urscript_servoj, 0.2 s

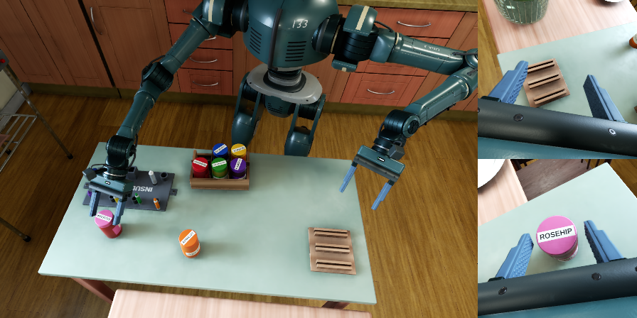R joints 52 26 -44 56 -144 43 16, 730 -270 93, 74 6 -67, 9 -100 0, 70. L joints 99 98 -109 130 -125 39 37, 443 366 230, 75 -14 -64, -18 -98 0, 76. Torso joints 435. Base. Camera 934 245 909, -55 -24 -80, -42 91 1
servoj([0.9049, 0.4504, -0.7703, 0.9734, -2.5163, 0.7489, 0.2828]) # right
rq_move(92) # right
servoj([1.7359, 1.7157, -1.8992, 2.2760, -2.1737, 0.6867, 0.6389]) # left
rq_move(78) # left
set_torso([0.435])
set_base([0.000, 0.000, 0.0000])

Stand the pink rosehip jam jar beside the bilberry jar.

servoj([0.9025, 0.4476, -0.7710, 0.9658, -2.5166, 0.7410, 0.2807]) # right
rq_move(185) # right
